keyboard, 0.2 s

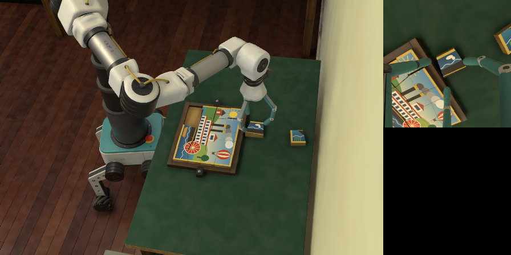R 81 1297 1028, -1 100 -1, 32 -1 -95, 73, tips 0 -43 199, 37 21 199, -37 21 199. Base. Camera 1354, -8 78 62, 99 10 0

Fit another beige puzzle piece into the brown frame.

> d4 f5 e1
